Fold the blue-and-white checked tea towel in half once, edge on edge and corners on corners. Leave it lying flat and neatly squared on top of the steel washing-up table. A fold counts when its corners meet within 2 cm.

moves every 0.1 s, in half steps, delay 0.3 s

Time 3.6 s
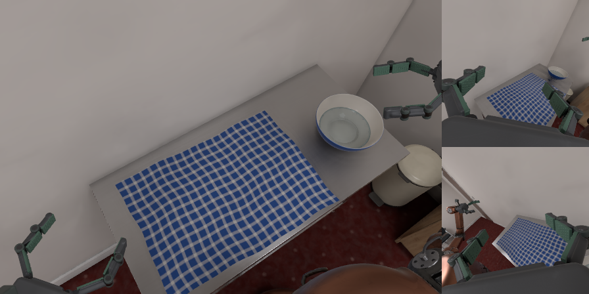C561 R591637364406532510517521596138e688695340 L438653291525528593595511471138e432706179

R500462500e506456489 L501462502e508450488
R498474501e507466491 L500474500500500500500e508462488
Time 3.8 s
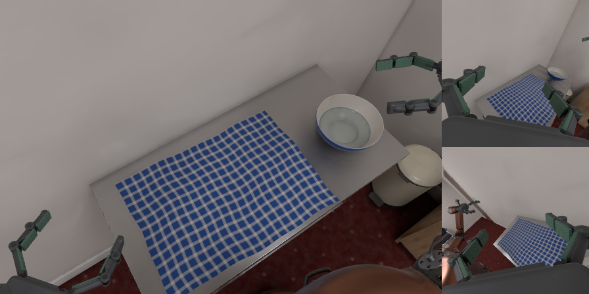C561 R591633364406532510517521596138e689690339 L438649291525528593595511471138e432700179

L498486501e504476490
R499494503499500498500
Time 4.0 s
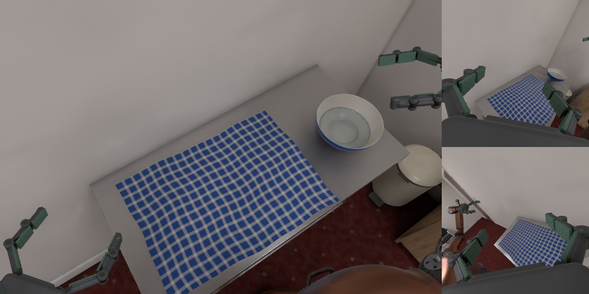C561 R591630364406532509517521596138e689686338 L438645291525529592595511471138e433696178

hold
hold
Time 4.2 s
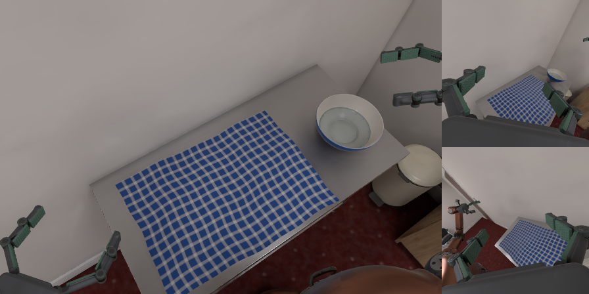C561 R591628364406532510517521596138e690683337 L438643291525529592595511471138e433692177

hold
hold
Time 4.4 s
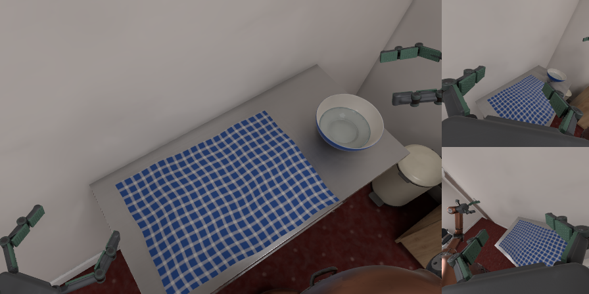C561 R591628365406532509517522596138e690682337 L438643291525529592595511471138e434691176

hold
R494518511501506497497 L497514510497496499497
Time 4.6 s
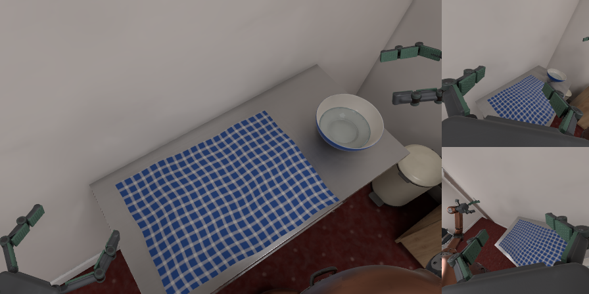C561 R591628365406533509517522596138e690681337 L438643292525529592595511471138e433691176

R486540523500510496492 L494534522495490498492
R475574545501518493500 L489564541492482497500
R464600562502524488490 L484586556490476496490
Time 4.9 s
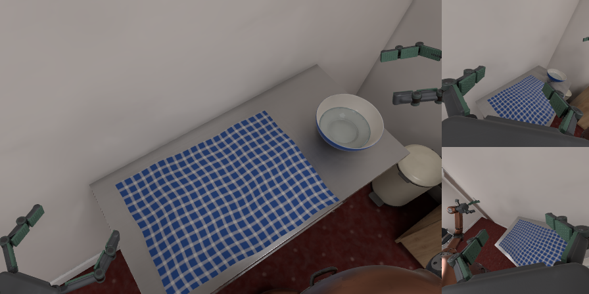C561 R591627365406533509517522596138e690681337 L438643291525529592595511471138e433691176

R459618570501528487500 L479602565488472496500
R458626573503530486492 L477608567487470494492
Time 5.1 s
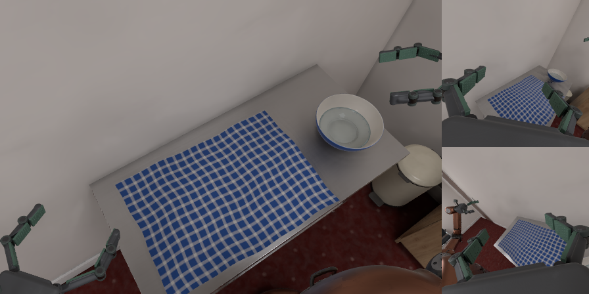C561 R590629366407534511519521596134e691682336 L437644293524530593596510472134e434691176

R458628573503530486500 L477612567487470494500
R459630575503532486492 L477614567487470494492
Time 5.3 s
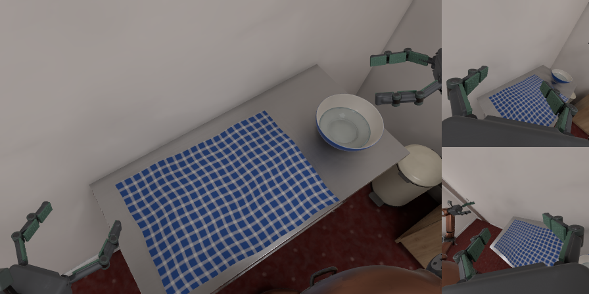C561 R589634369408535515523521595129e691685335 L437648295520531593597509476129e434692175

R459630575501532487500 L477614567488470496500e495500519
R459630575501532487492 L477614567488468496492
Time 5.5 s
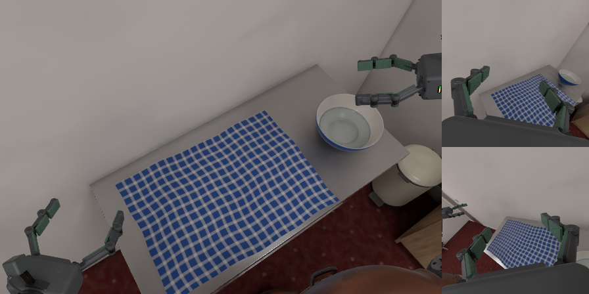C561 R585643374410539522531519593123e692687334 L435656301514534593598507483123e434692174

R460630572502530484500e494500507 L479614567487468494500
R460630572502530484493e486498514 L479614567487468494492
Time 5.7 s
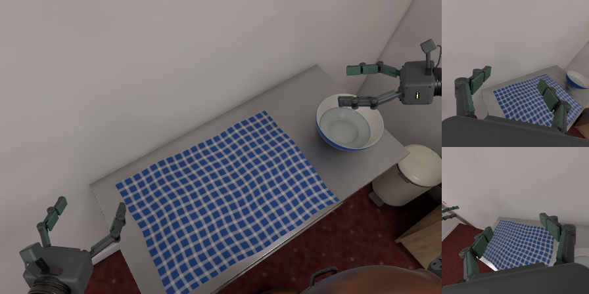C561 R582653380414541529539517590118e693689333 L433665306507537593599505491118e434691175

R460630572502532484500e474502526 L479614567487470494500
R460630572503532486492 L479614567487470494492
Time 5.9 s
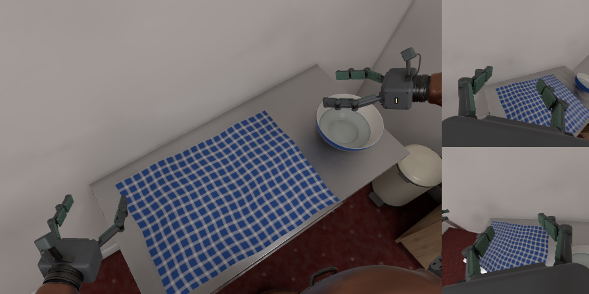C561 R578666388420545538549515586109e693689332 L431676313498541591600503501110e434692176

R459630570503532486500 L479616565487470494500
R462630571503532486492 L479616565485468495492
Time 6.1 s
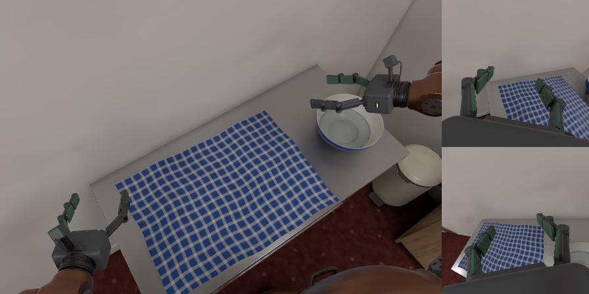C561 R575676393425548545557512582104e692689333 L429685318491544589600502510104e433692180

R461630569503532486500 L479616565485468495500
R461630569501530487493 L480616564485468495492
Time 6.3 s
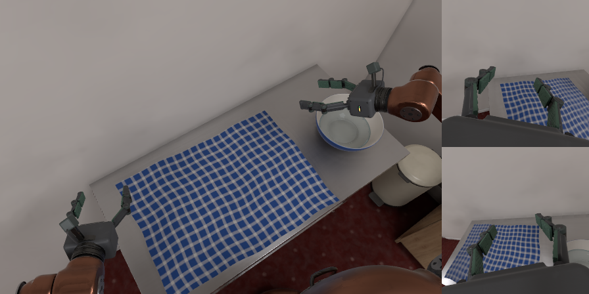C561 R572687399431551551564510576098e690689335 L428694323484548587599501517098e432694185

R460630568502524488500 L480616564490474496500
R458630568501518491492 L480616564492482497493
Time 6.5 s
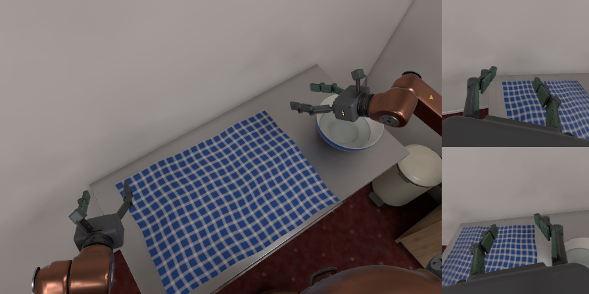C561 R568697404438553557570506571092e686692338 L426704328478551583597500525092e432697191

R460632568 L482616563
R460634568501506497492 L482618563498496501493
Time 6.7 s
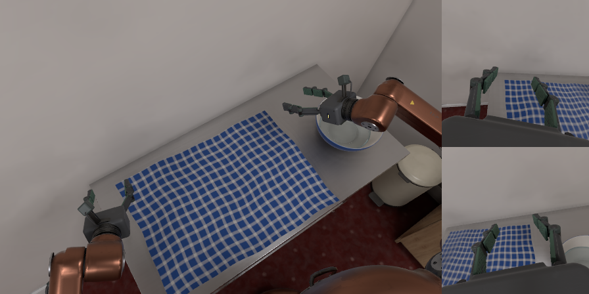C561 R566707410444555562576503565087e681696341 L424713333472555579594500533086e433701198

R462634567 L484620562
R461634565500502500494 L483618561500498500494
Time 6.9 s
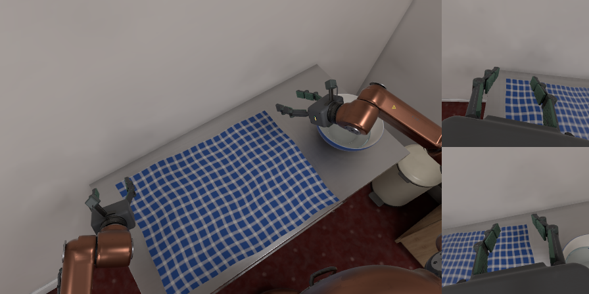C561 R563715414449556565579502561084e675701343 L423719337469556576592500538083e434706204

R466624559 L484608556
R469608551 L485596549500500500500
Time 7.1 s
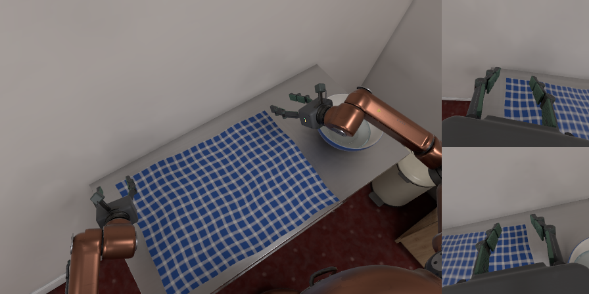C561 R559727421451557566581500559075e671707344 L421731343467558575591500540076e436710208

R475584540 L489576537
R483560528 L493556526
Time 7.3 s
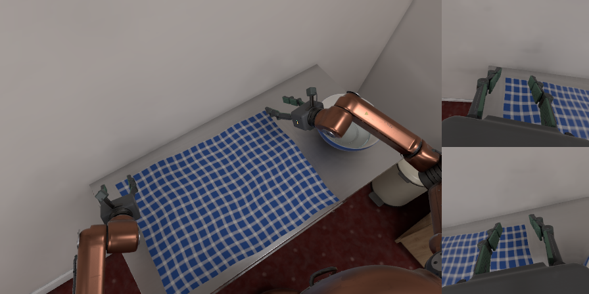C561 R556738426452557567581500559070e666712344 L420740348467558575591500541070e438715212

R490536517 L495532515
L499514507500500500497
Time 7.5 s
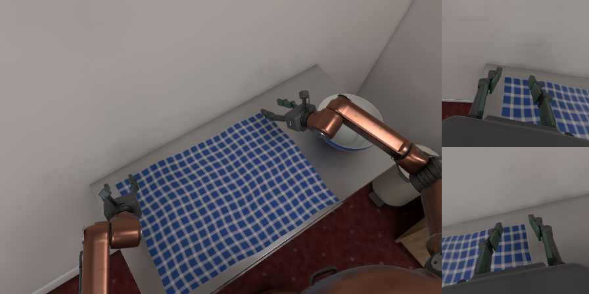C561 R554745429452557566581500558069e662716344 L419746351467558574591500541070e441718216

hold
hold
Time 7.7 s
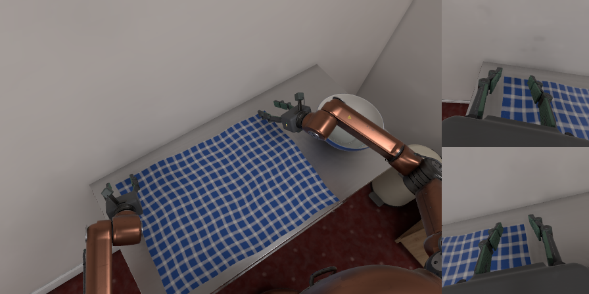C561 R552752432452557566581500558069e659719344 L418753354467558574591500541070e442720218

hold
hold
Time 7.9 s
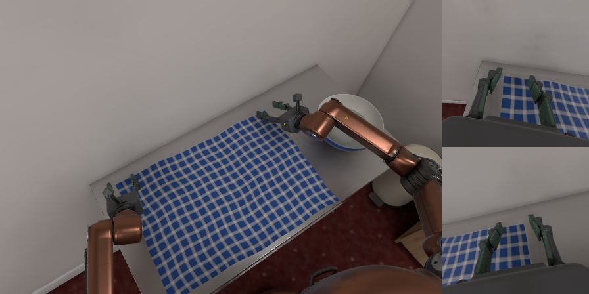C561 R551755434452557567581500558069e658720344 L418755356467558575591500541069e443721219

hold
R481508497500498500475 L504508511500500500477
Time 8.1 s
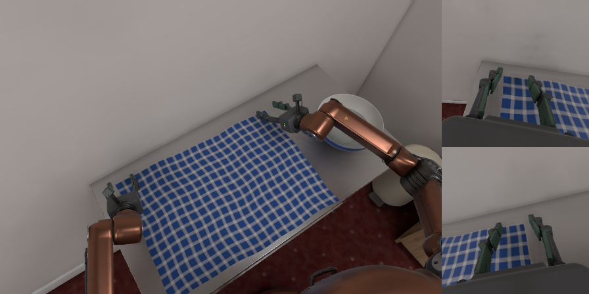C561 R551755434452557567581500558069e657720344 L418755356467558574591500541067e443721219

R465518494 L508518520
R454534493 L511532528503500501500
R457542494499498498500 L510540526
R467542494 L507542519
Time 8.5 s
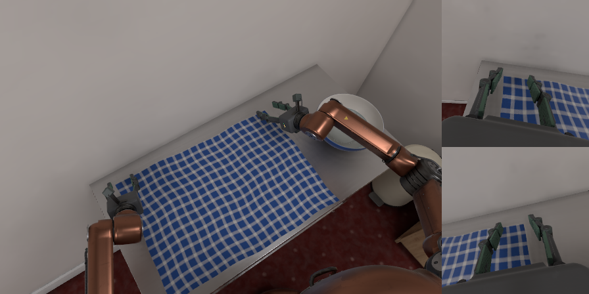C561 R551755434452557567581500558069e657720344 L418755356467558574591500541067e443721219

R481536497 L506536510
R490524497 L504526505
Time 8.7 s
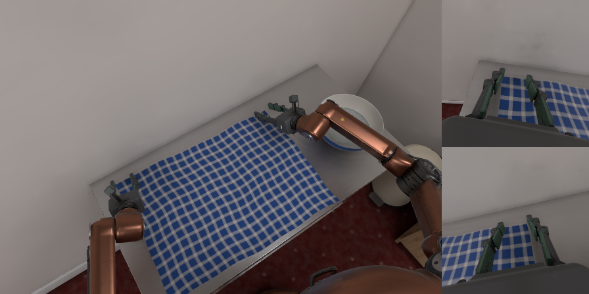C561 R548757434452557566581500559055e654721344 L419758358467558575591500541052e444722221

hold
R500504500
